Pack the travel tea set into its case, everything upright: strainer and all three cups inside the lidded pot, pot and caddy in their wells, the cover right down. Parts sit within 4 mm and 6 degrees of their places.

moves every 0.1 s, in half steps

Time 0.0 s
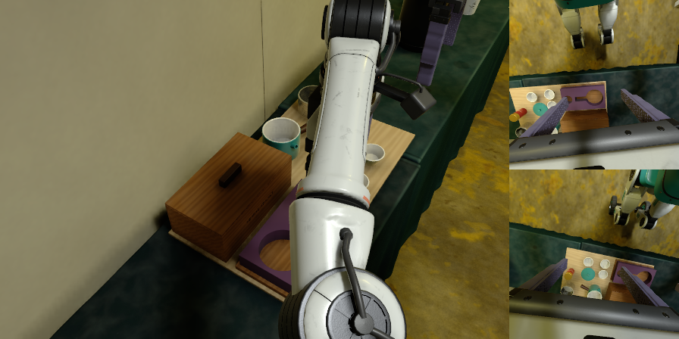C547 R577624429500600500449500414128e649571414 L526633362500600500449500414128e516593293

hold
B505500501
B518500505
B534500510
B545501513
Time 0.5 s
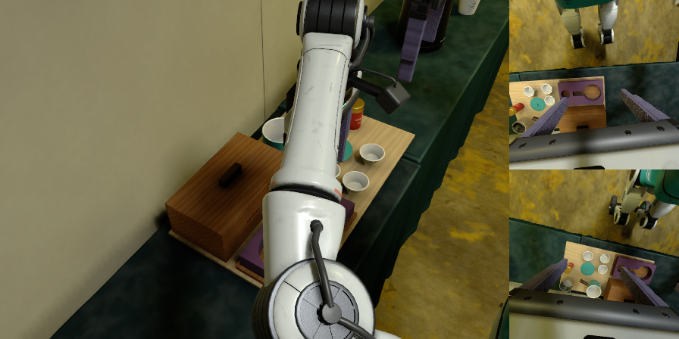C547 R566624433500600500451500413128e641571418 L517633365500600500451500413128e510593295

B548501513
B543500512
B532500509
B515500504
hold
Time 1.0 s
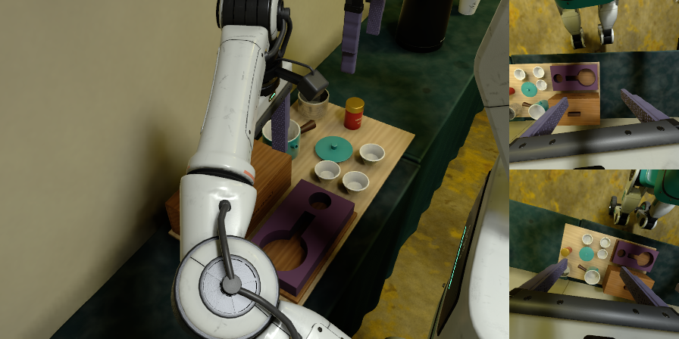C547 R546624440500600500454500411128e619570428 L499633370501600500454500411128e493593300

hold
hold
hold
hold
hold
hold
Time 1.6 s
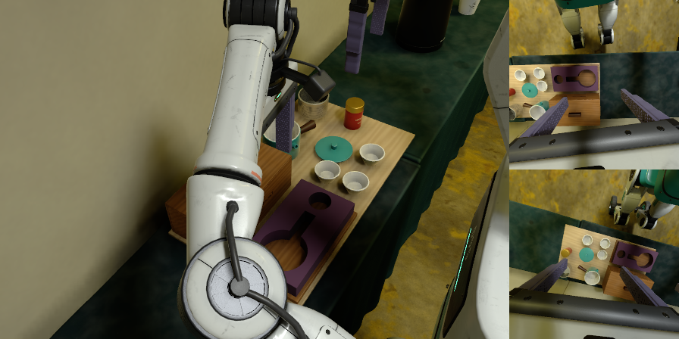C547 R547624439500600500454500411128e620570428 L500633370500600500454500411128e493593300

R503500503500502500500
R506498509501504502500
R512496515501506502500
R520496522501510502500e520502499
R526496528501512504500e528504497
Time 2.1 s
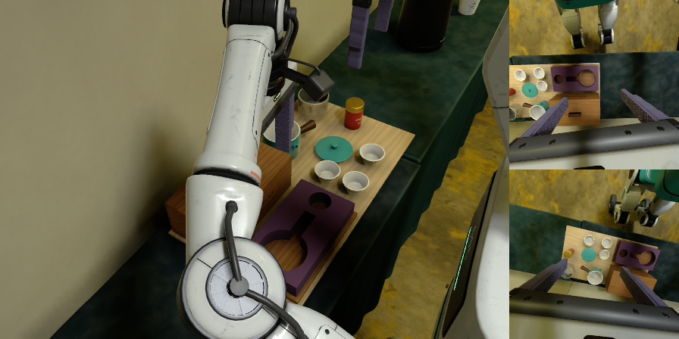C547 R550623442499600500449499414128e623571428 L500633370500600500454500411128e493593300

R534496535502516506500e535508499
R539498539501518504500e537512501
R543500540499520504500e539514500
R548502543500522506500e545518499
R553506544500524506500e549524500
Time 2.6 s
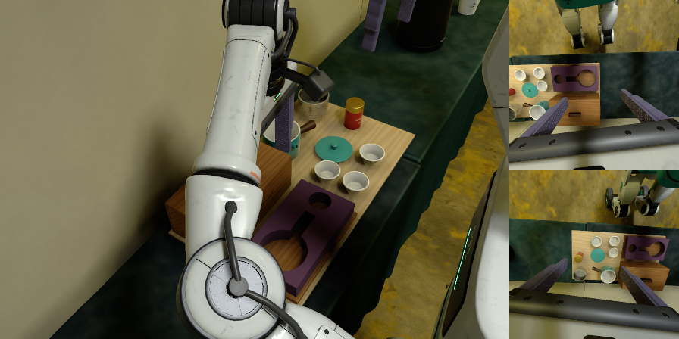C547 R561623453493600501435496424128e634575428 L500633370500600500454500411128e493593300

R557512543498524507500e548530502
R557520543496524507500e548534502
R556528541493524506500e547538504
R555534535491524506500e543544505
R549542531489522507500e541550506
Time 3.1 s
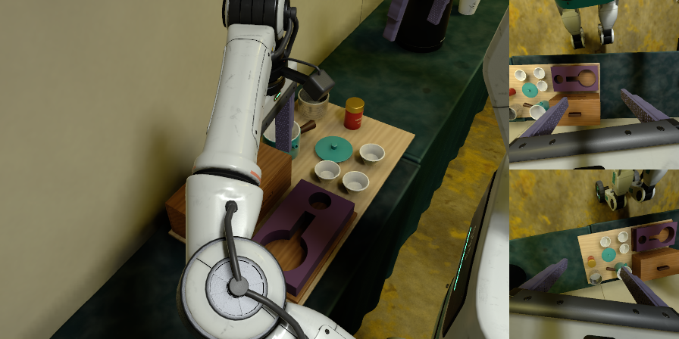C547 R576629464485599497420486441128e648586429 L500633370500600500454500411128e493593300

R544550526489520505500e535552507
R534554520486518504500e526554512
R524560514486516504500e522560513
R515564511486514504500e514562515
R503564505486510504500e505558517
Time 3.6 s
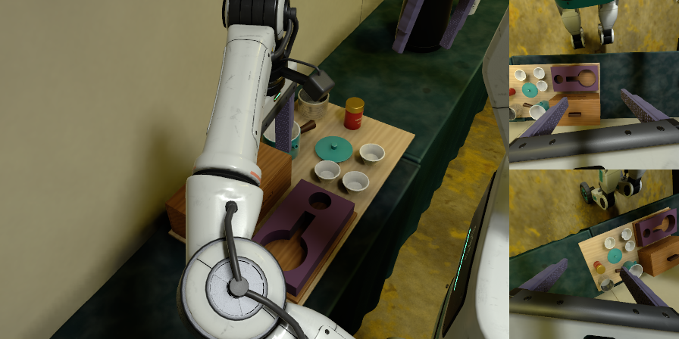C547 R584645469478597488413475458128e655602433 L500633370500600500454500411128e493593300

R492564500488506501500e497558519
R480562495489502499500e486560524
R472556489489500499500e481556523
R466550488491498498500e475546523
R460544488495496495500e467538525
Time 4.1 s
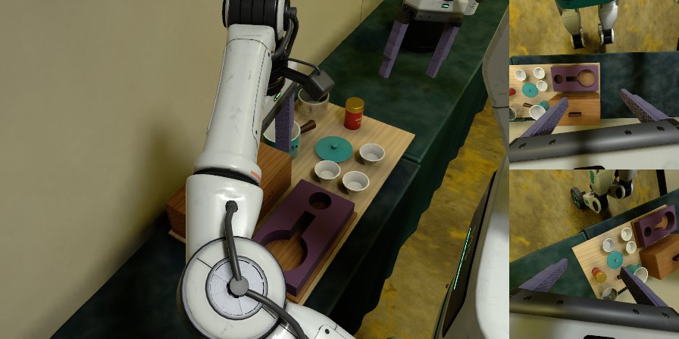C547 R579661467477595478412470462128e651617438 L500633370500600500454500411128e493593300

R453538487497494495500e461530527
R451530486498494494500e458524523
R453524487502494493500e458520521
R456518489504492493500e457514519
R456510491507492494500e459500517 Le499498498
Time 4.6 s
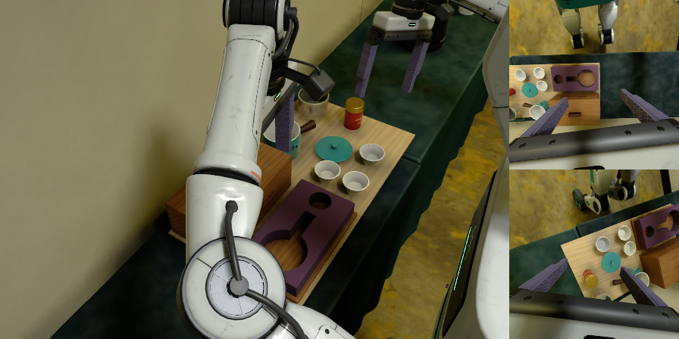C547 R566669464485596477413476457128e639623445 L500633370500600500454500411128e493592300

R459504492509492494500e460492514
R458496496513492493500e458486513 Le502498499
R465494499513494493500e461482508
R471490501513496493500e467482507
R476488504513496493500e469482506
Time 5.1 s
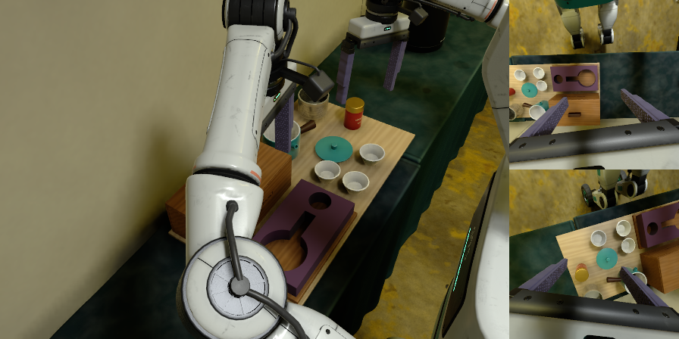C547 R556668463493599486414487450128e629620448 L500633370500600500454500411128e493592300

R479488506513496495500e472484505
R483488505511496495500e478484504
R487488505511498495500e482478501
R489488507509498496500
R491488506508498498500
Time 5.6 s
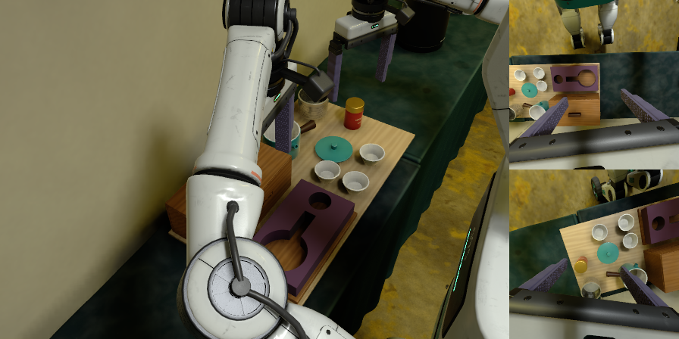C547 R552664465499600496416497447128e623615448 L500633370500600500454500411128e494593300

R493492504506500498500
R497494503506500498500
R499496502e498492501
Re502494499
hold
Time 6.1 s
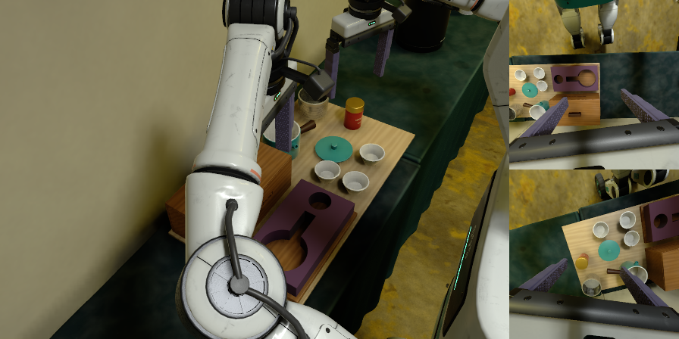C547 R551663466500600500416500446128e622613449 L500633370500600500454500411128e493592300

hold
hold
R492506510500500500460 L491500488
R483516523500500500460 L478500473e490488470
R469530541499500498460 L460500450e486472439
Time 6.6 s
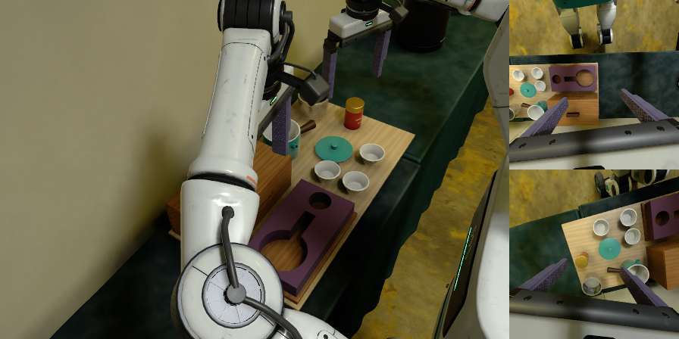C547 R549665468500600500416500446128e620613449 L498633367500600500454500411128e492591297

R457542557 L445498432e487462419
R449548567 L436500420e489466410
R448550571502500501460 L435500418e486486415
R450552569502500501460 L435500418e484504423
R454552561502500501460 L433500418e485512427
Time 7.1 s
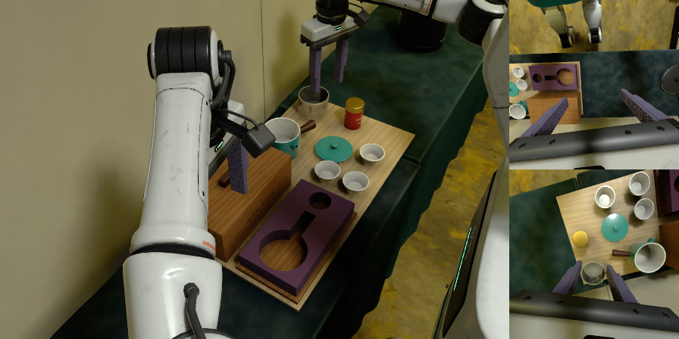C547 R536677485501600498416500446049e601614449 L481633346500600501454500411128e488586274

R466542544502500501475 L435500418e489510433
R480528526 L441500424e500498438
R493514512 L456500443e505494455
L472498464
R499500502502500501500 L487500483
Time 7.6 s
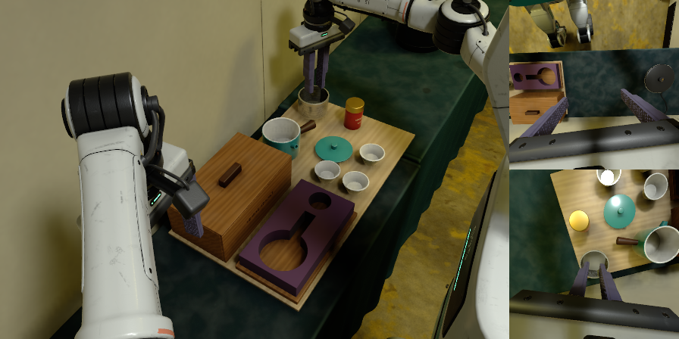C547 R531684492501600499416500446024e591617447 L468633329500600501454501411128e487587259

L495500495
R500500500
hold
R500502500
R500506500
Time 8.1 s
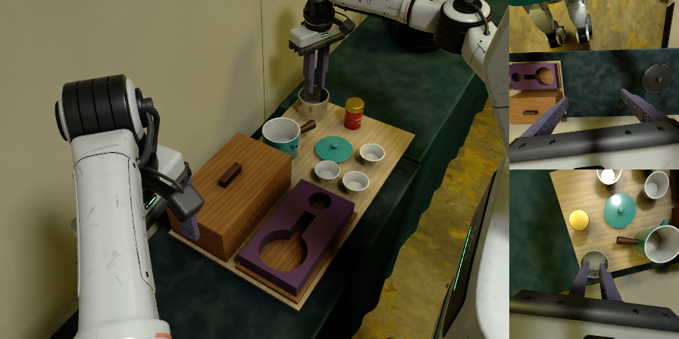C547 R531684492500600500416500446024e592617447 L467633329500600500454500411128e487587259

R500512500
R500526500
R500536500
R500538500
R500532500500500500530
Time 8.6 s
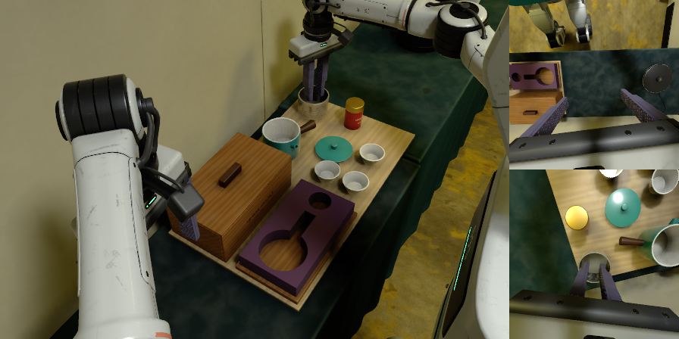C547 R531691492500600500416500446024e592620447 L467633329500600500454500411128e487587259

R500520500
R498508501
hold
R500500500
hold
hold
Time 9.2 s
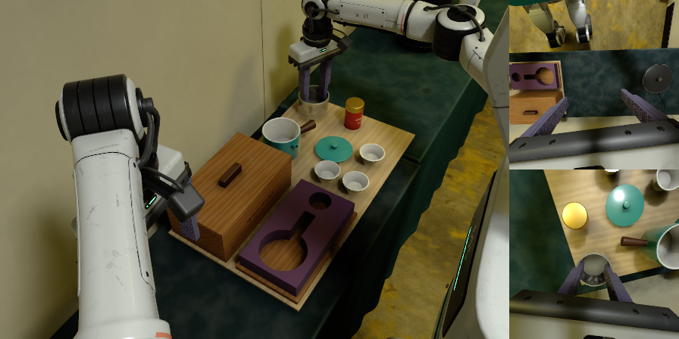C547 R531694492500600500416500446048e591621447 L467633329500600500454500411128e487587259

hold
hold
R500486500
R500468500
R497444495
R492426486
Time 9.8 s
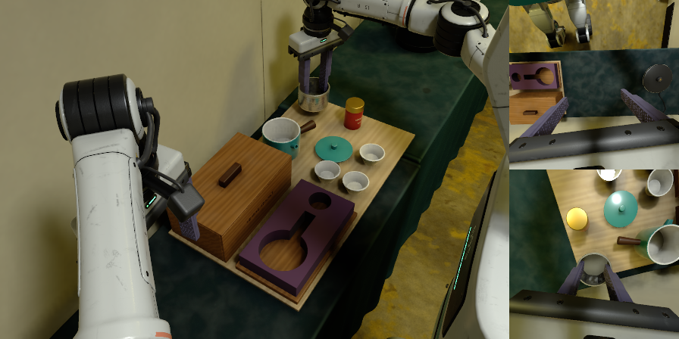C547 R531685491500600500416500446048e592619447 L467633329500600500454500411128e487587259

R481430466
R468448446
R457466429
R452478419e490478492
R451482416e483482492
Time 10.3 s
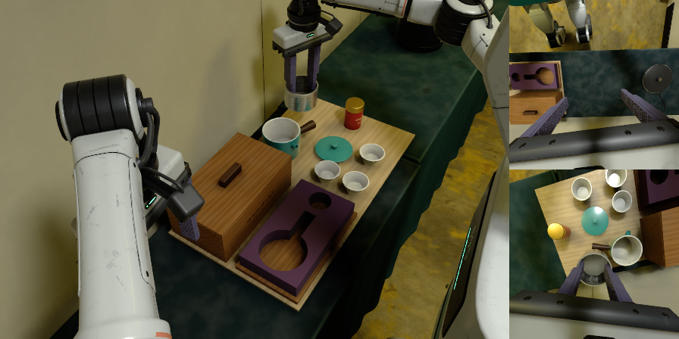C547 R520674474500600501416500446048e591612446 L467633329500600500454500411128e487587259

R451484416e479490491
R452494419e470492489
R456502427
R470510450
R485516473
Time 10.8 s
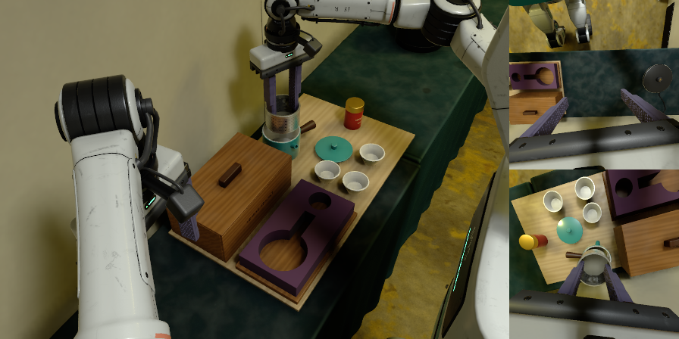C547 R510674456501600500416501446048e584610444 L467633328500600500454500411128e487587259

R495514489
hold
hold
hold
hold
R499504502
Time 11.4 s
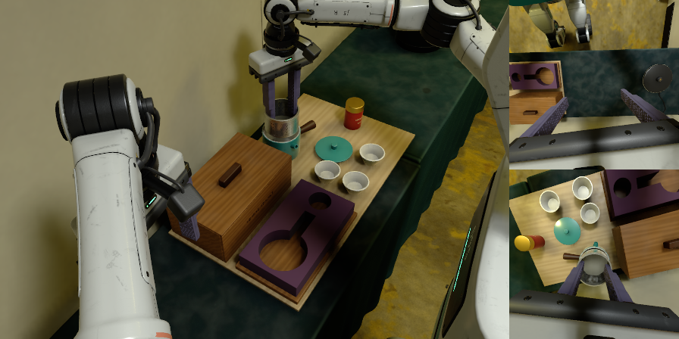C547 R509675455500600500416500446048e584611444 L467633329500600500454500411128e487587259

R499508502
R500520500
R500530500
R500538500
R500540500
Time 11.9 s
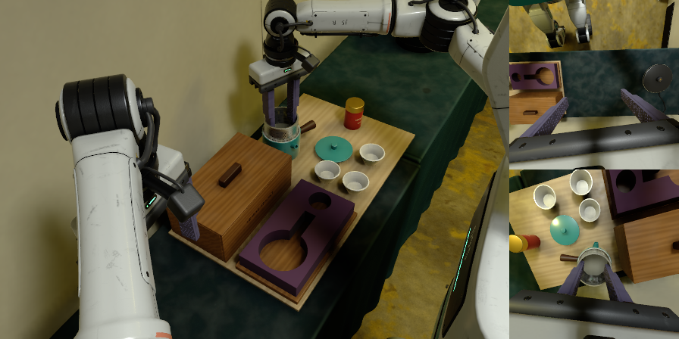C547 R509683455500600500416500446048e583614444 L467633329500600500454500411128e487587259

R500542500
R500542500
R500536500
R500530500501500502490
R500518500
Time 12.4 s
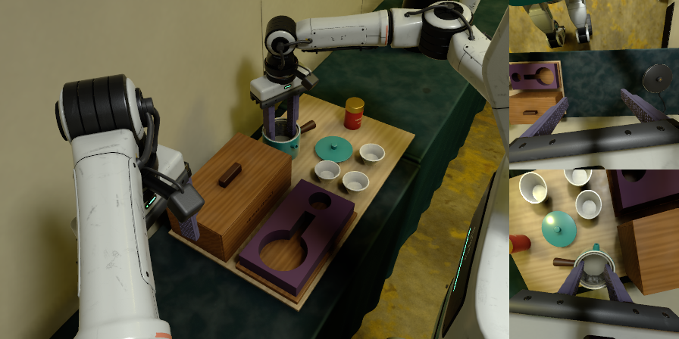C547 R509692455500600500416500446048e584618445 L467633329500600500454500411128e487587259

R500508500500500500500
hold
hold
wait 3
R500486500
R500468500500500500468
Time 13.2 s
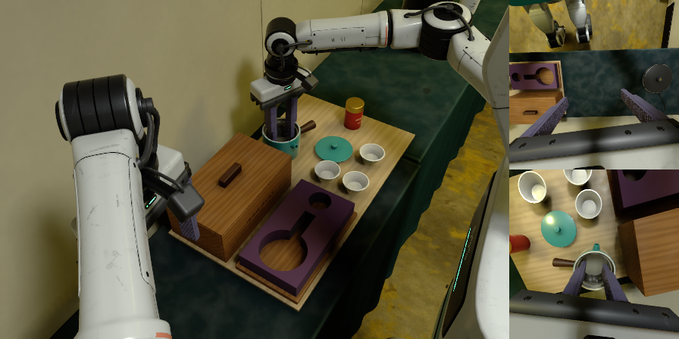C547 R509692455500600500416500446038e584618445 L467633329500600500454500411128e487587259

R501446498
R503436495
R515450486
R532478471
R550500454
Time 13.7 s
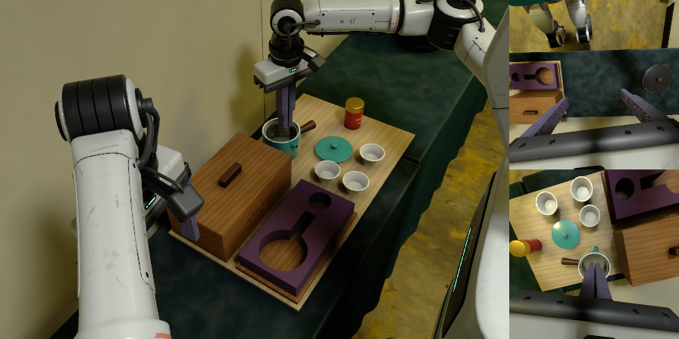C547 R513680452500600500416500446002e588613446 L467633329500600500454500411128e487587259

R565512440e564498516
R571518432e566500514
R571520430
R563522438
R552526452
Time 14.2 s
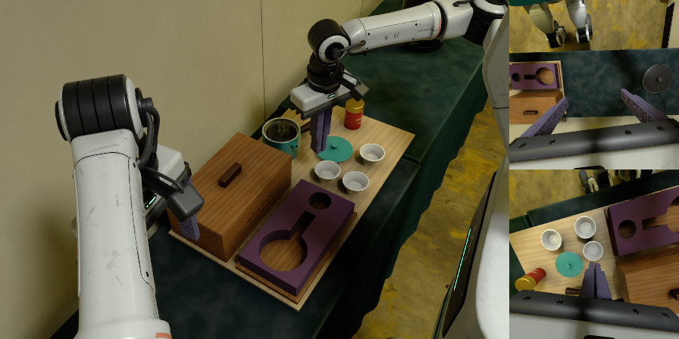C547 R530684435499600501416500446002e605614449 L467633329500600500454500411128e487587259

R530530472
R512530489
R503520497
hold
hold
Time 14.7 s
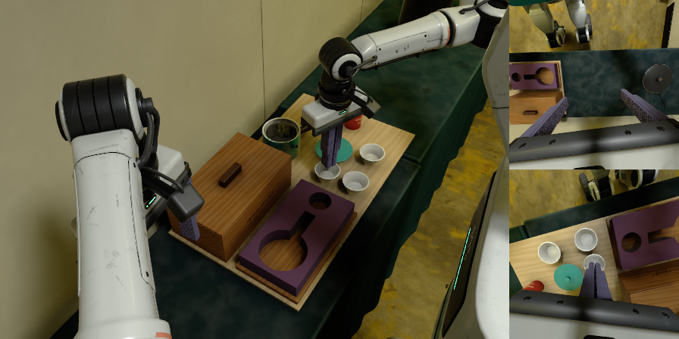C547 R535690431500600500416500446002e607617450 L467633329500600500454500411128e487587259

hold
R498504501
R498512501
R500522500
R500526500
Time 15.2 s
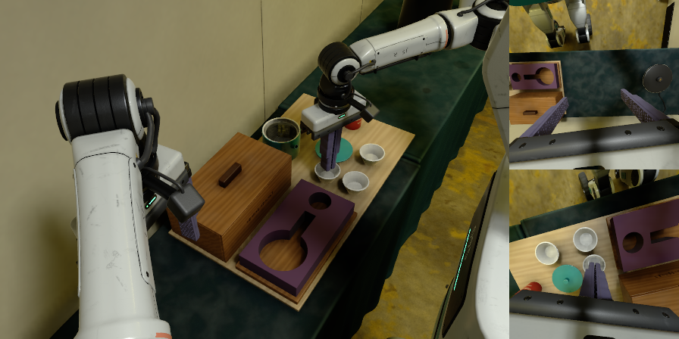C547 R534693431500600500416500446002e607618450 L467633329500600500454500411128e487587259

R500524500
R500520500500500500518
R500514500
hold
hold
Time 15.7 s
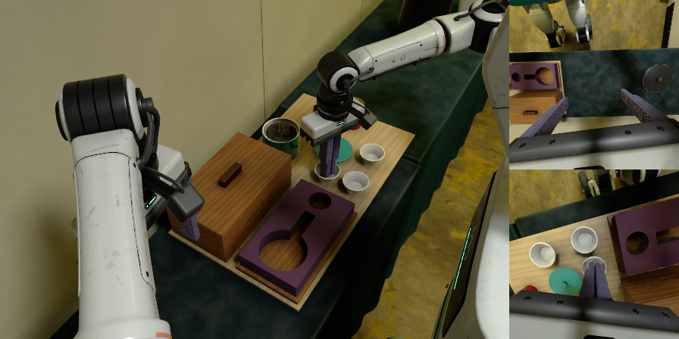C547 R534697431500600500416500446012e606619450 L467633329500600500454500411128e487587259

hold
hold
R500500500
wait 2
R500486500
R499470502
R490446511e495474497
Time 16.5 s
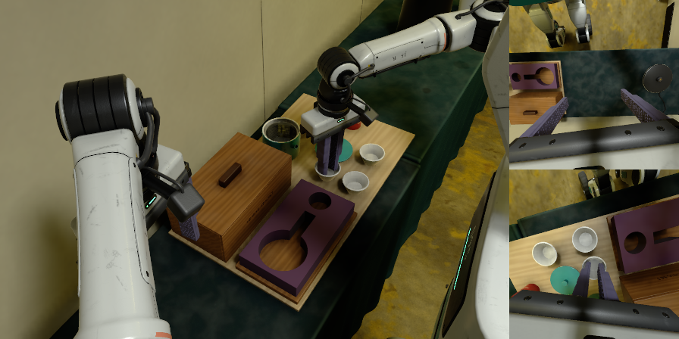C547 R534694431500600500416500446017e607618450 L467633329500600500454500411128e487587259

R479428522e484470496
R462428537
R447440549
R437458560
R432472565
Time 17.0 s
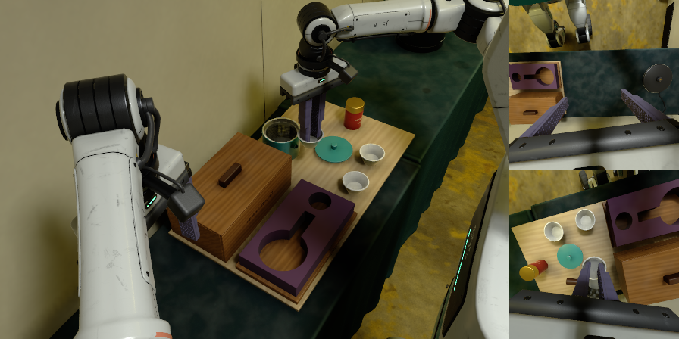C547 R523677442500600499416500446017e598612448 L467633329500600500454500411128e487587259

R434488565
R439498559
R457510540
R477518522
R492514510
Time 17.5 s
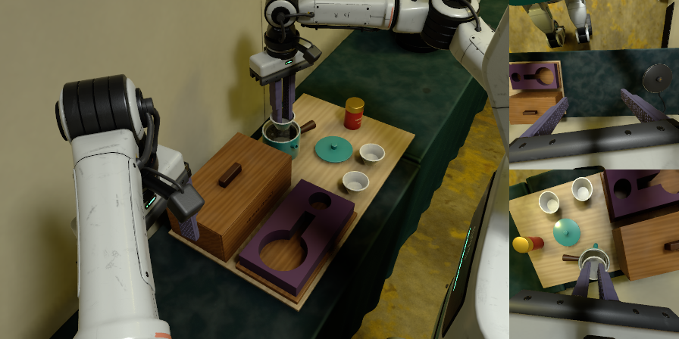C547 R510677455501600499416500446017e584612444 L467633329500600500454500411128e487587259

R497504503
hold
R500500500
hold
R500502500
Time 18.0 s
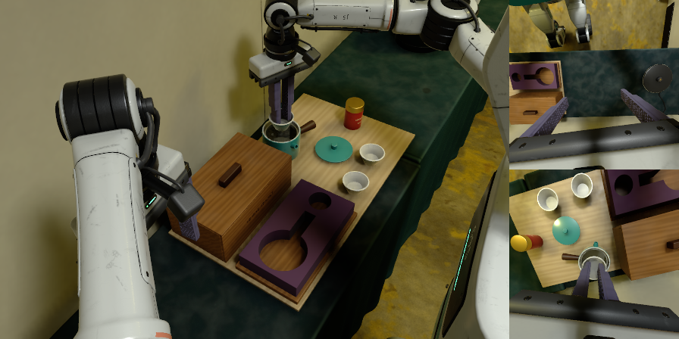C547 R509678455500600500416500446017e584613444 L467633329500600500454500411128e487587259

R500506500
R500514500
R500530500
R500544500
R500552500e502514501
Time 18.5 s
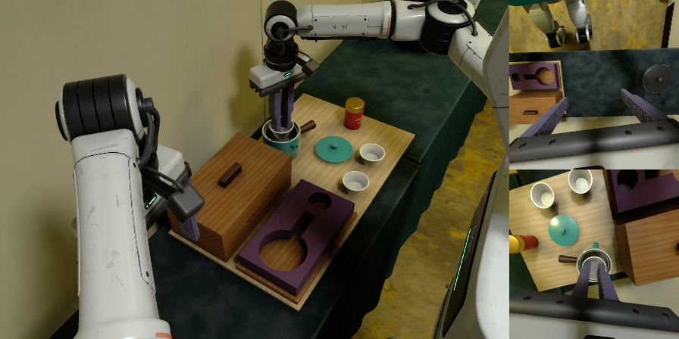C547 R509685455500600500416500446017e584615444 L467633329500600500454500411128e487587259

R500552500
R500546500
R500536500500500500493
R500520500
hold
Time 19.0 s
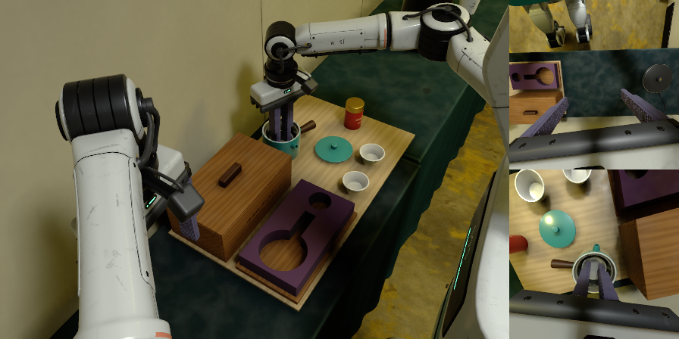C547 R509695455500600500416500446010e583619445 L467633329500600500454500411128e487587259

R499500498500500500504
hold
R500502500
hold
hold
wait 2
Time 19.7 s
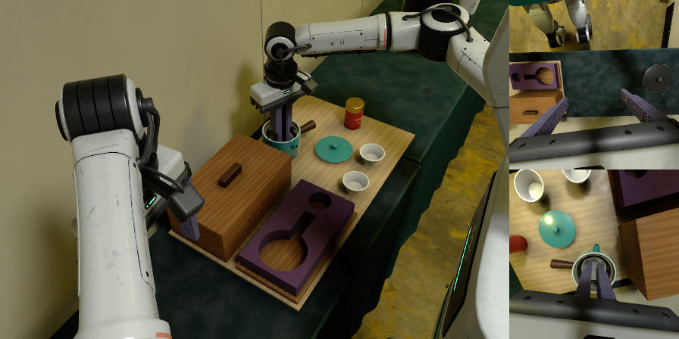C547 R509695455500600500416500446011e583619445 L467633329500600500454500411128e487587259

R500484500
R500466500500500500495
R500442500
R503428497
R517440485
